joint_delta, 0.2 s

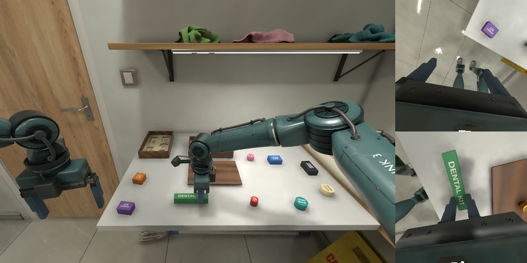R joints 100 24 -121 82 103 -64 -23, 526 -133 37, 3 1 -100, 97 -24 3, 23. L joints 122 40 -125 103 -68 73 -128, 457 202 161, -1 0 -100, 0 -100 0, 110. Torso joints 402. Base. Camera 118 -22 509, 86 -21 -46, -24 -97 0

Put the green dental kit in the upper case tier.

R537514524517518457498497
